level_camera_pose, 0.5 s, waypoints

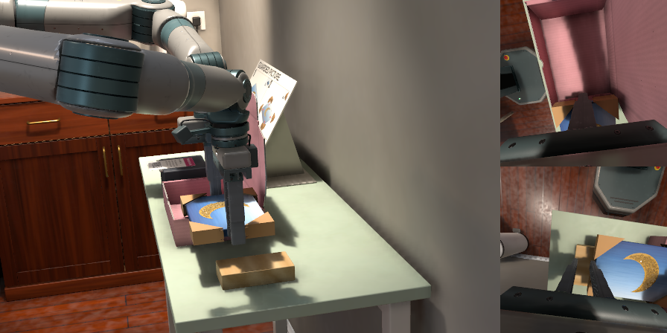R -51 485 1223, 1 100 -1, -20 1 98, 30. L -98 486 1456, 1 100 1, 98 -1 20, 0. Base. Camera 580, -2 28 96, 100 5 0
R487621556501600499480501598030 L475621614501600501598499520000 B500500500

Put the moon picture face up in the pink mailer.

R481621589500600500480500598032 L469620645500600500598500520000
